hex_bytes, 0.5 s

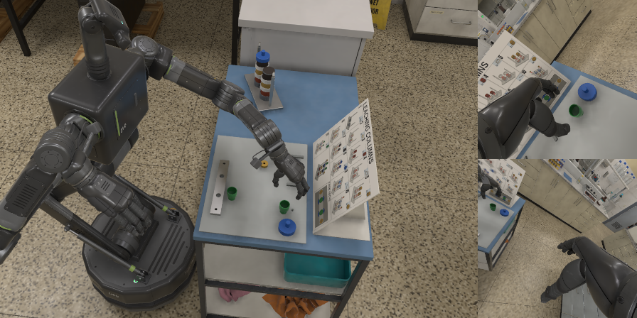R -238 857 560, 0 100 0, 95 0 -32, 96, tips 15 -12 123, 21 106 124, 4 106 125, -13 107 122, -28 104 102. L 202 1160 869, 0 100 1, -87 -1 50, 68, tips 14 -5 124, 24 -89 125, 6 -89 125, -10 -40 66, -21 -39 59. Base. Camera 1283, 3 76 65, 100 -3 0

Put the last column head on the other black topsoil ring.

800804801800800800000800800800800800800800800800800800800800800800AE560CA267F180F82C495800800800800800800800800800800800800800800800800800800
